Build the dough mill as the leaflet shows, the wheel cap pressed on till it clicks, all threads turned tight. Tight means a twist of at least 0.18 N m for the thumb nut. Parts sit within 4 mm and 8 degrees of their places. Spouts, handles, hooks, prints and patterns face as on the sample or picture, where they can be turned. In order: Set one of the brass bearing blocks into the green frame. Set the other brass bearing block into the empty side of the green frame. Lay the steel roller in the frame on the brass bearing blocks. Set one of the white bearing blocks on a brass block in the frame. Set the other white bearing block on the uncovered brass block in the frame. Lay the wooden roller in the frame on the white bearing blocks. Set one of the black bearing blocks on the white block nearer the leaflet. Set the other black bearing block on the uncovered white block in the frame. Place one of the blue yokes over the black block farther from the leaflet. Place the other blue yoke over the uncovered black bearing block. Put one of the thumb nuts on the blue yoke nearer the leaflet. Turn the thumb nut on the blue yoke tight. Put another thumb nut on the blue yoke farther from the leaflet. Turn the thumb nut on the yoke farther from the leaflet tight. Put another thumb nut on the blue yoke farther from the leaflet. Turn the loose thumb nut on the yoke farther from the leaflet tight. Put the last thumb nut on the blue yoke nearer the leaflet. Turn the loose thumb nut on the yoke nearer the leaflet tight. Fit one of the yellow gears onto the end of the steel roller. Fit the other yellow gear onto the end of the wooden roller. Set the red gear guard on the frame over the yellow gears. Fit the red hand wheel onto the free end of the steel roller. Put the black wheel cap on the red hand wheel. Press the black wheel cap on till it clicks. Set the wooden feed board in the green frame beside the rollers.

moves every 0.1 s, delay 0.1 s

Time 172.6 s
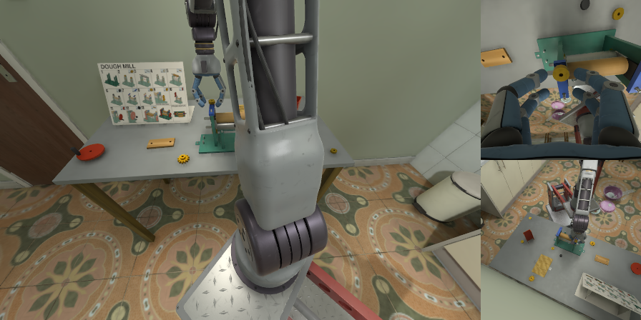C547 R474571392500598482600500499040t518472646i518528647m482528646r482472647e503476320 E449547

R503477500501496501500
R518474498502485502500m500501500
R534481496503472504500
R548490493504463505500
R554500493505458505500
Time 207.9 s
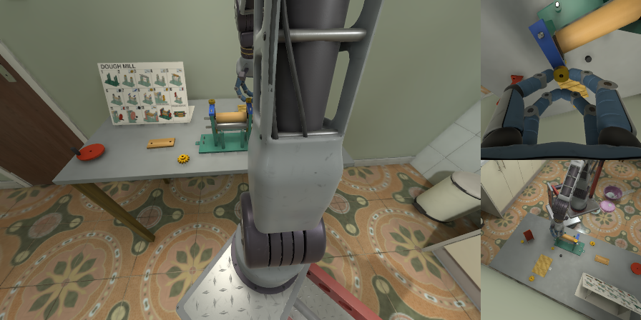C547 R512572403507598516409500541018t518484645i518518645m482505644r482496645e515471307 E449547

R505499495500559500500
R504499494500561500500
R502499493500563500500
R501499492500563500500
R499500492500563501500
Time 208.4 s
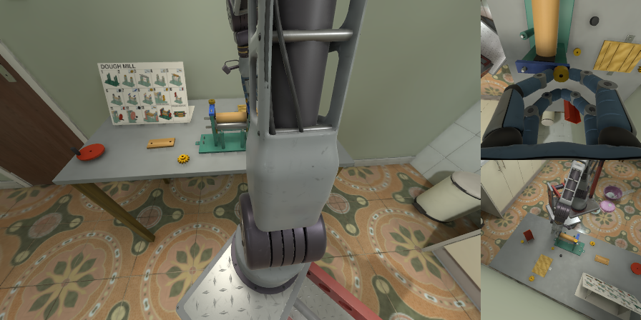C547 R514572399518598502491500600018t518484645i518518645m482505644r482496645e514472312 E449547

R498499493500564501500
R496499493500564501500
R494499495500563500500
R493499496500563500500
R493499497500564500500
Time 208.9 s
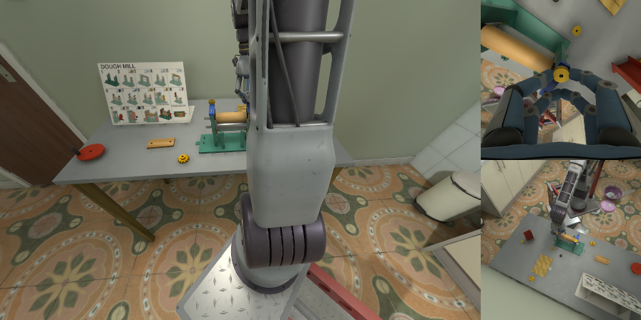C547 R512572395509598485584500553018t518484645i518518645m482505644r482496645e514474317 E449547

R493499499500564500500
R493499501500563500500
R493499502500563501500
R494499504501563500500
R494499505500564500500
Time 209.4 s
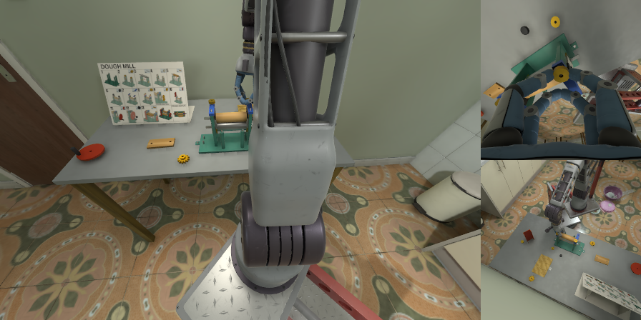C547 R508572395491598485586500448018t518484645i518518645m482505644r482496645e516474318 E449547

R496499507500564500500
R497499507501562500500
R499499505501543500500
R499499502500520500500
hold
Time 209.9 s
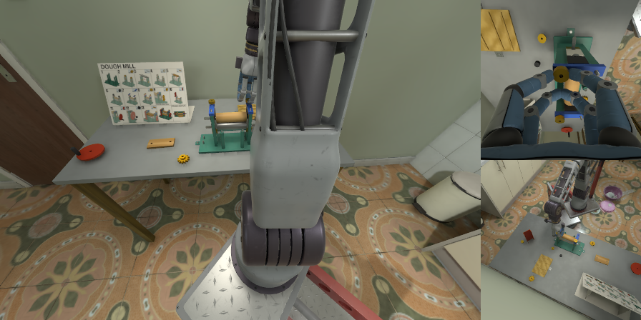C547 R506572399482598498510500401018t517484645i518518645m482505644r482496645e517473314 E449547

hold
Rt501519490i500467483
Rt500490500i500509500
Rt500486500i500510499
Rt500485500
Rt500496500i500507500m500459468
Rt501504501i500500501
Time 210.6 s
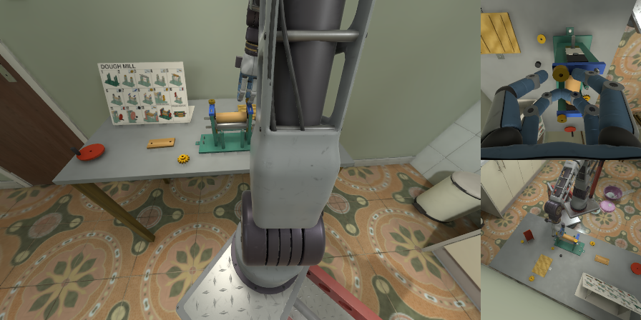C547 R506572399483598498508500400039t517471645i518526644m482505644r482496645e517472314 E449547

Rt501506501i500498502
Rt501504501i500497502
hold
hold
Ri500497500
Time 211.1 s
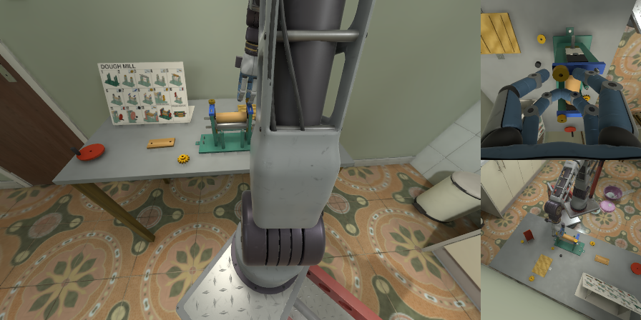C547 R506571399483598498508500400034t518475646i518526647m482504645r482496645e517472313 E449547

Ri500496500
R500500500500497500500
R501500498500479500500
R502500495500460500500i500500499
R502501493500448500500i500502500
R503500494500446500500
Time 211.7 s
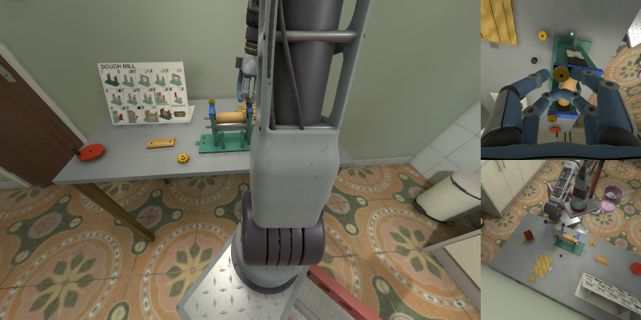C547 R506571398484598494535500406030t518475646i518522646m482504645r482496645e517473315 E449547

R504500495500446500500
R506500496500446500500i500501500
R506500497500446500500
R507500498500446500500
R507500499500446500500
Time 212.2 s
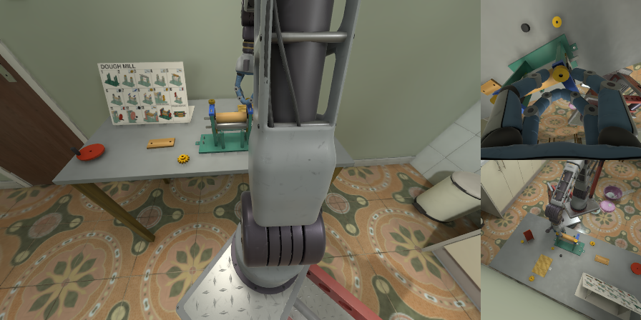C547 R509571395495599483596500474032t518475646i518524647m482504645r482496645e516474318 E449547

R507500501500446500500
R506500502500446500500
R505500503500449500500
R503500502500467499500
hold
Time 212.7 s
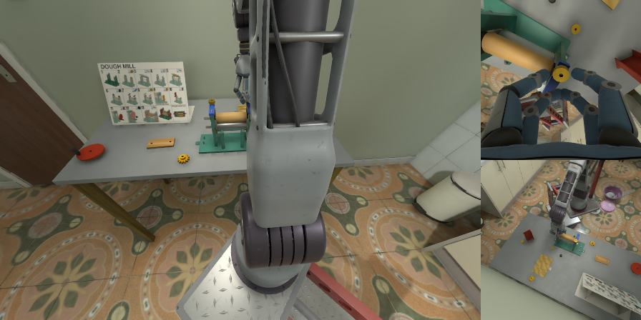C547 R512571395510599487578500562032t518475646i518524647m482504645r482496645e514474317 E449547

R501500500500498500500
hold
R500500500
Rt500501500i500498500m500478487r500522487
Rt500504500i500495500m500501502r500499502
Rt500504500m500501502r500499502
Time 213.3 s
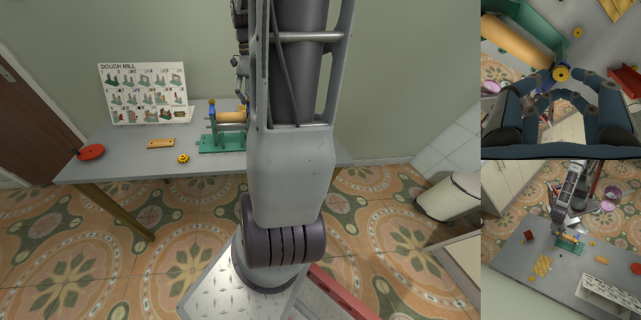C547 R513571396512598488571500571032t518476646i518524646m482505645r482495645e514474317 E449547

Rt500504500i500495500m500501501r500499501
Rt500504500i500498500
Rt500504501i500501500
R500500500500503500500t501500500i500498499r500501499
R498500499500519500500t500512495i500479492m500482490r500518490
R496500498500537500500t500524487i500463480m500466476r500534476
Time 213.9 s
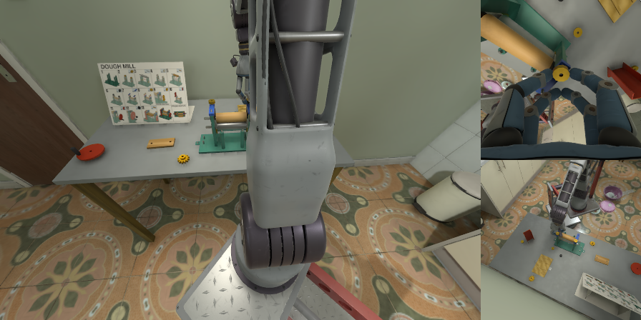C547 R513571396512598488572500570023t518481647i518521647m482507647r482493647e514474317 E449547

R494500497500548500500t500532481i500454470m500458465r500542465
R494500498500547500500i500455471
R496500499500531500500m500459467r500541467
hold
R500499499500503500500r500541467
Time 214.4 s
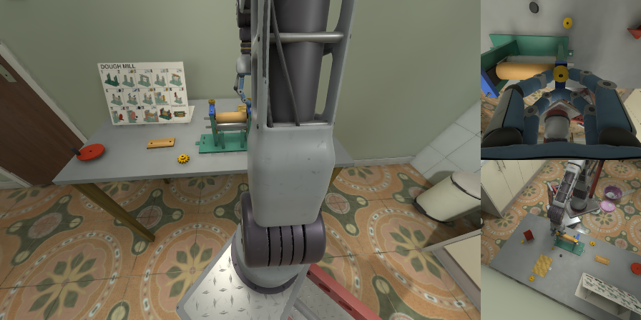C547 R510572395502598483599500511018t517483645i518518646m482505645r482496645e515474319 E449547

hold
Rt501512494i500474487m500474484r500525484
Rt500484500i500510500m500509501r500490501
Rt500481499i500509499m500509500
R499500500t500481499i500510499m500510501r500489501
Rt500497500i500510500m500512501r500488501
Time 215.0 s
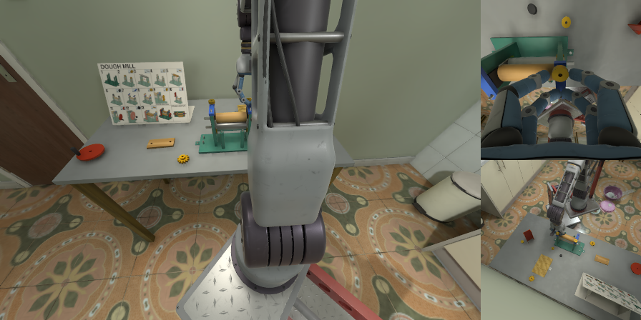C547 R510571395502598483600500509035t517471645i518522645m482509645r482490645e515474318 E449547

Rt501506501i500504501m500513501r500487501
Rt501508502i500501502m500512501r500488501
Ri500498501
Rt501502501i500498501
Rr500499500
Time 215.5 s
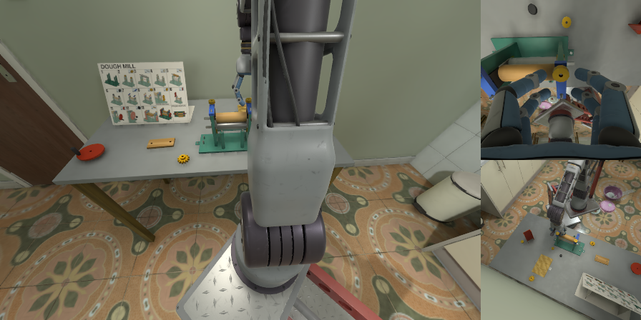C547 R510572395502598483600500509041t518471646i518529646m482526647r482473647e515474319 E449547

hold
hold
R500489500t500499500i500501500m500502500r500499500
R500478502
R501472513
R502477526r500499500
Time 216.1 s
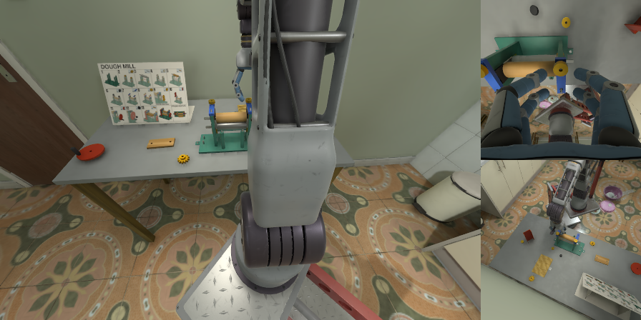C547 R510566395502598483600500509041t518471647i518528647m482529647r482472647e515474317 E449547

R503491539502497501500
R504508545504494502500
R503527541505492502500
R502539531506492501500
R501548518507491501500
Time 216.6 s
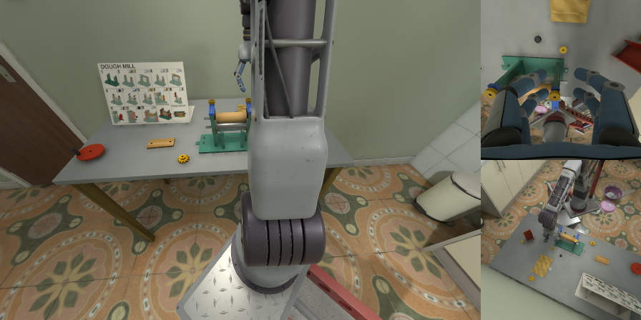C547 R512568414501599488599501517041t518471647i518529647m482529647r482471647e515480330 E449547

R501552509507491501500
R500553503507491501500
R500553500506492501500
R500552499504495501500
R500550499502497500500
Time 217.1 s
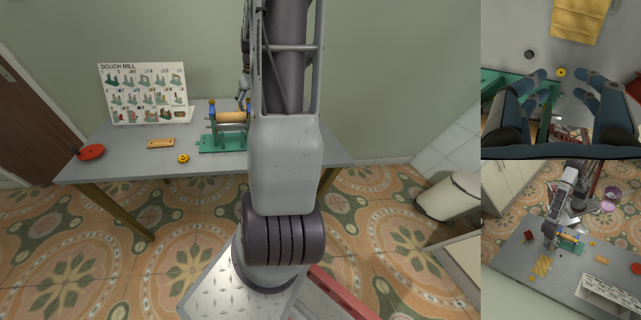C547 R512595418500600498595501531041t518471647i518529647m482529647r482471647e515485337 E449547

R500539500
R500525500
R500512500501500500500
hold
hold
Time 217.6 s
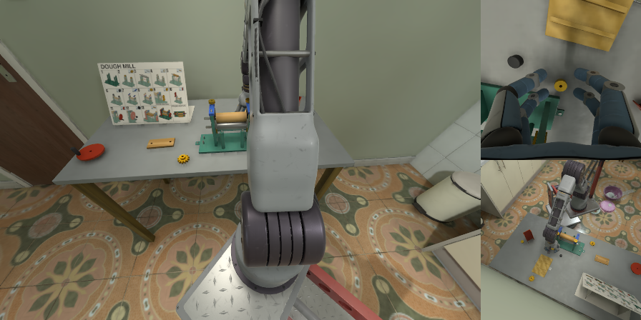C547 R512609418500600500594500533041t518471647i518529647m482529647r482471647e515489344 E449547

hold
hold
R500505500500497500500t500504500i500496500m500496500r500504500
R499511500500495500500t500505500i500495500m500495500r500505500
R499514500500495500500t500505500i500495500m500495500r500505500
R499513500t500505500i500495500m500495500r500505500
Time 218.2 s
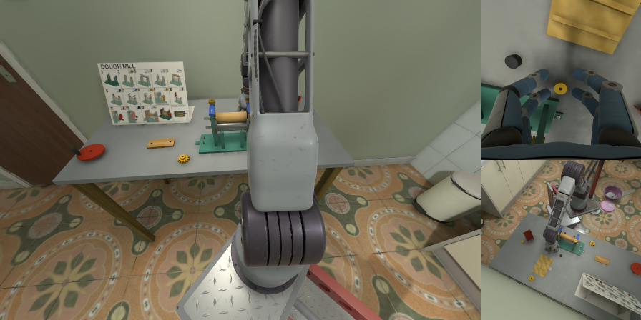C547 R512612418500600500593500537034t518475647i518525647m482525647r482475647e515490345 E449547

R499509500t500505500i500495500m500495500r500505500
R500506500t500505500i500495500m500495500r500505500
Rt500505500i500495500m500495500r500505500
Rt500505500i500495500m500495500r500505500
Rt500505500i500495500m500499500r500500499
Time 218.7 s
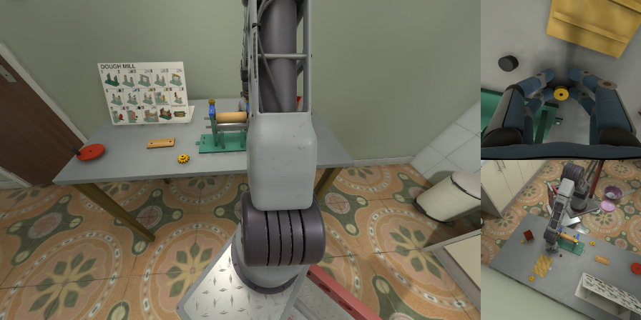C547 R512615419500600500592500538018t518483647i518518647m482520647r482481647e515492347 E449547

Rt500505500i500495500m500500499r500500499
Rt500505500i500495500
Rt500505500i500495500
Rt500505500i500495500r500500501
Rt500505500i500495500r500500501
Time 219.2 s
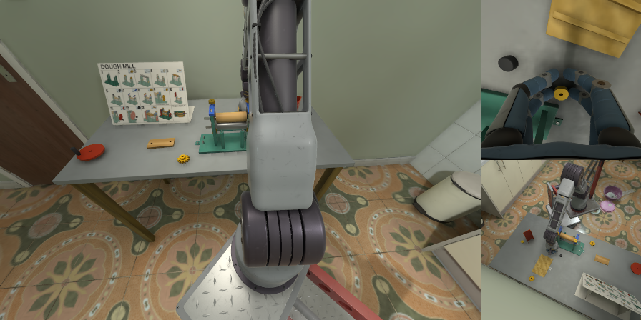C547 R512615419500600500592500538003t518491647i518511647m482520647r482480646e515492347 E449547

Rt500504500i500495500r500501500
Rt500503498i500494497m500494498r500507497
Rt500513492i500480489m500479492r500522491
Rt500508495i500488493m500487495r500514495
Rt500502499i500497499m500496499r500504499
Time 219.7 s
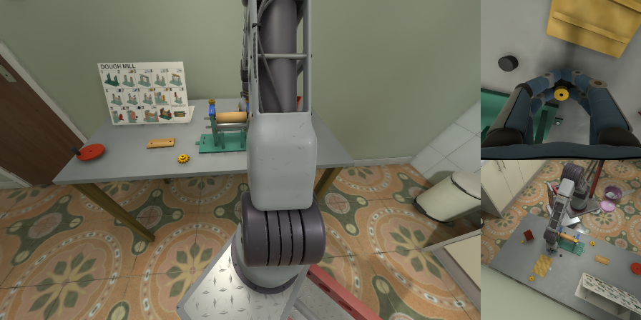C547 R512615418500600500592500538000t518495646i518506646m482518646r482482646e515492347 E449547

Rt500501499i500498499
Rt500501499i500498499
hold
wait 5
R500499500
R500492500
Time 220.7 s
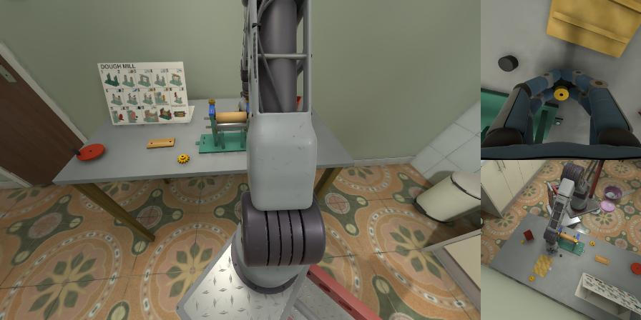C547 R512615418500600500592500538000t518494646i518507646m482519646r482481646e515492347 E449547

R502485500
R517481502500502500500
R534483503500504500500
R546490504500505500500
R546501504500504500500t500503500i500497499
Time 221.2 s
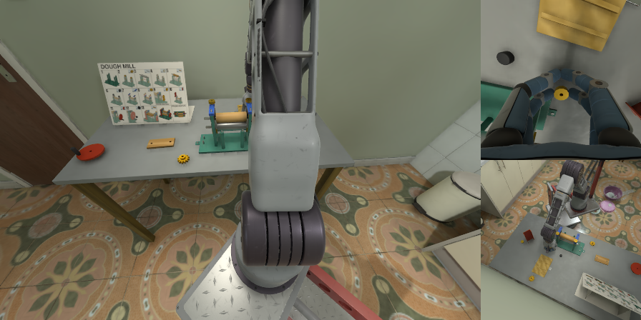C547 R518609419500600500593500536000t518494646i518507646m482519646r482481646e518489344 E449547

R533513503500503500500
R516519501t500503499
R503517500
R501512500
Ri500496498
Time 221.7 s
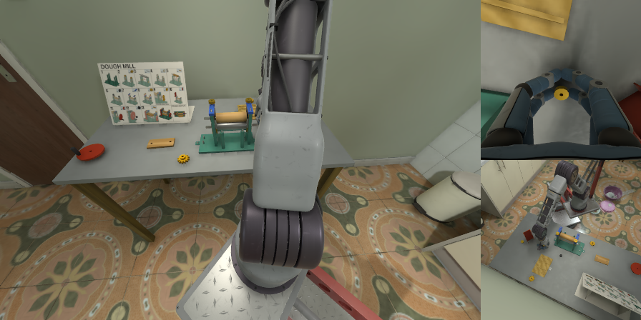C547 R532614420500600500595500532000t518495646i518507646m482519646r482481646e525492347 E449547

hold
hold
Rt500488501i500511501m500510500r500491500
Rt500483501i500510500m500511500r500489500
Rt500482500i500510500m500511499r500489499
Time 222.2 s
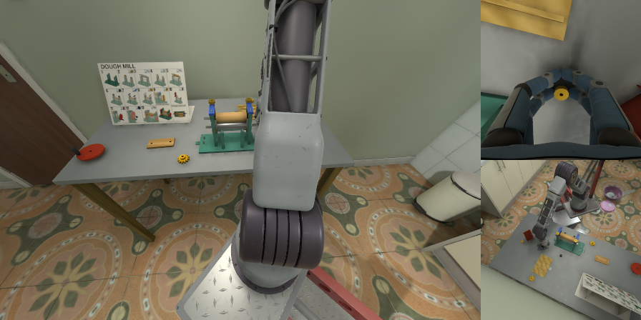C547 R532615420500600500595500532001t518492646i518509646m482521646r482480646e525493348 E449547

Rt500488500i500512500m500505500r500494500
Ri500512501m500500501r500499501
Rm500498501r500502501
Ri500504500
Rm500498500
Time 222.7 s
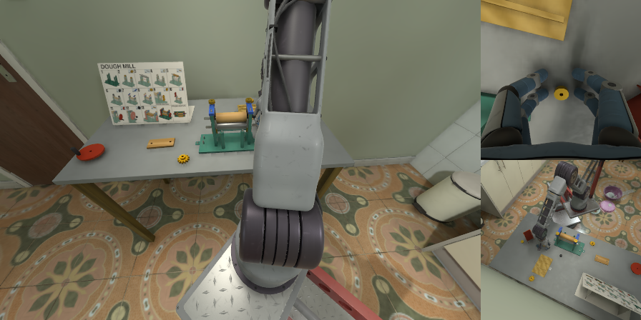C547 R532615420500600500595500532037t518473647i518526647m482530647r482471647e525493348 E449547

hold
hold
R500491500t500498500i500502500m500501500r500499500
R500482499499499499500
R503477496497489497500
R506480491494478495500r500499500
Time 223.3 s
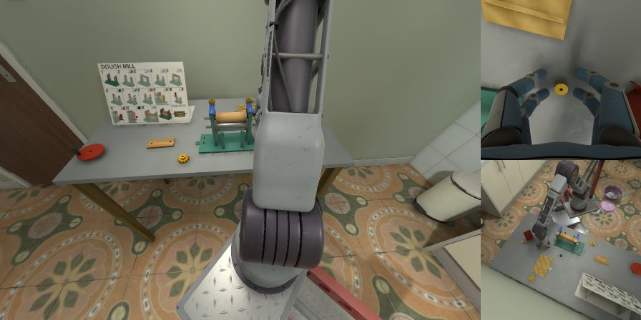C547 R532611420501600500594499533042t518471647i518529646m482529647r482472647e524491346 E449547

R509487486492469494500
R510495484491467494500
R508504487492474496500
R504508492494484498500
R501507497497493499500
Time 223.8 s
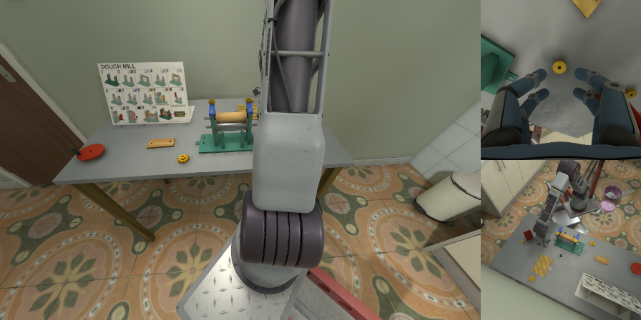C547 R536607413512599490569499573042t518471647i518529646m482529647r482471647e523489344 E449547

R500503499
hold
R500500500500500500500
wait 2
R500506500t500504500i500497500m500496500r500504500
R500511500t500506500i500495500m500495500r500505500
R500514500t500506500m500495500r500505500
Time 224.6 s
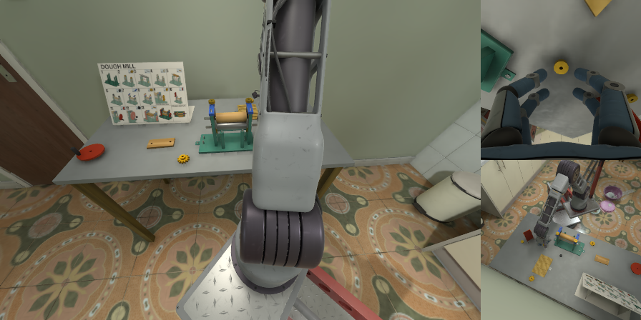C547 R536610413513599489566500575039t518473647i518528646m482527647r482473647e523490345 E449547

R501512500t500506500i500495500m500495500r500505500
R501510500t500506500i500495500m500495500r500505500
R500506500t500506500i500495500m500495500r500505500
Rt500506500i500495500m500495500r500505500
Rt500501500i500500501m500495500r500505500
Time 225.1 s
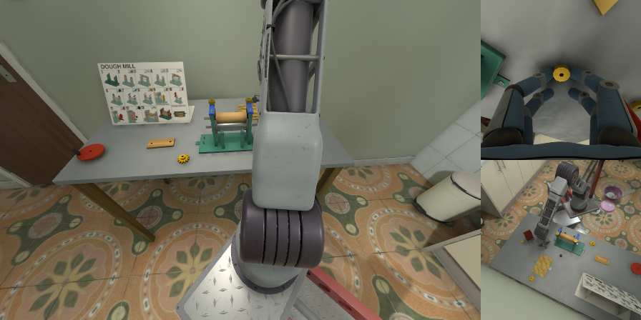C547 R537615413513599489566500575023t518482647i518521647m482519647r482480647e523493348 E449547

Ri500500499m500495500r500505500
Rm500495500r500505500
Rm500494500r500505500
Rm500494500r500505500
Ri500501501m500494500r500506500
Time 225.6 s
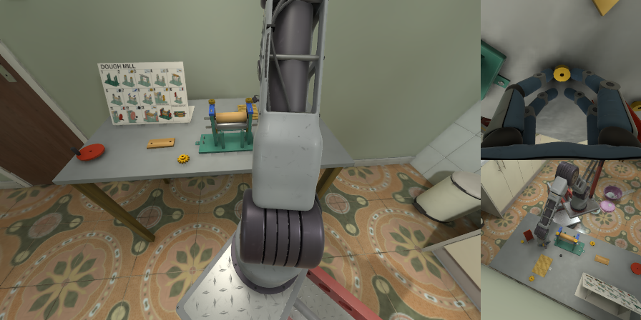C547 R536615413513599489566500575024t518482647i518522646m482512647r482488647e523493348 E449547

Rm500494500r500506500
Rm500495500r500506500
Rt500509497i500489497m500490495r500510495
Rt500521491i500471488m500474484r500526484
Rt500526487i500464482m500467477r500533477
Ri500464481
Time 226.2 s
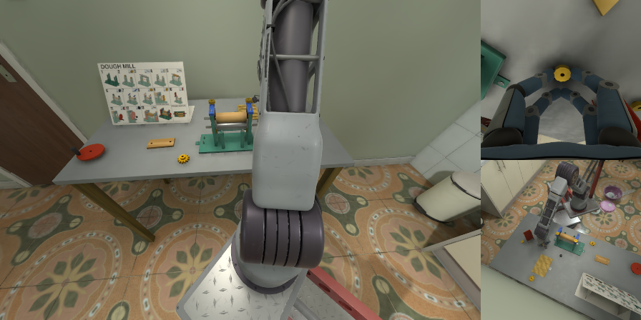C547 R537615413513599489566500575020t518485646i518521646m482505646r482495646e523493348 E449547

Rt500525487i500464481m500467477r500533478
R500499500500499500500i500462480m500466476r500534477
R500490500499494501500t500526486i500462479m500465475r500534476
R500480500499487502500t500527485i500461478m500465474r500535474
R501467500498473505500i500460478m500464473
